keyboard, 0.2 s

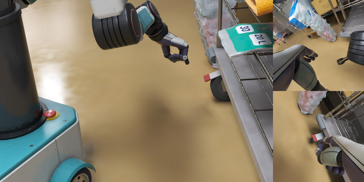R 82 657 1296, 3 98 -18, 86 7 51, 0, tips 33 78 94, 29 110 115, 5 29 74, -8 26 69, -19 29 64. L -102 444 1347, 0 100 0, -55 0 -84, 93, tips 15 10 122, 21 -103 119, 4 -105 123, -13 -106 119, -28 -101 98. Camera 848, -3 49 87, 100 7 0

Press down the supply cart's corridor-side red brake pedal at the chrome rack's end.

R> a8 r8 s5
